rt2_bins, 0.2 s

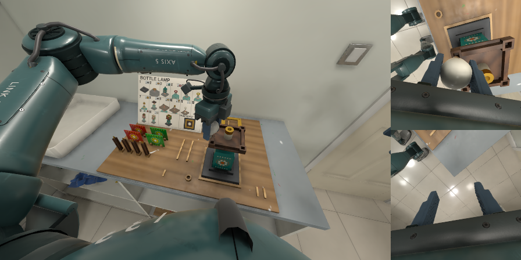R 379 -361 364, 0 1 -100, 88 -47 0, 63. L 420 30 276, 0 -1 -100, 88 -47 0, 43. Base. Head 12 43. Camera 111 17 567, 72 15 -68, 21 -98 0

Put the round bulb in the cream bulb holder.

0 128 128 128 128 128 128 110 135 116 132 128 129 157 179 128 128 128 128 128
